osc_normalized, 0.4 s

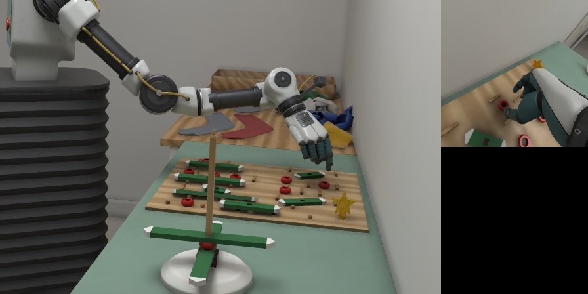R 605 -536 76, 34 -1 -94, -2 -100 0, 23, tips 15 20 125, 15 74 125, 7 44 74, -10 40 66, -21 39 59. Base. Camera -207 -1787 513, 38 89 -27, 92 -38 5

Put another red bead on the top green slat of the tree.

[0.057, 0.003, -0.230, 0.000, 0.000, 0.000, 0.51, 0.000, 0.000, 0.000, 0.000, 0.000, 0.000, 0.000, 0.000, 0.000, 0.000, 0.000, 0.000, 0.000, 0.000, 0.000, 0.000, 0.000, 0.000]
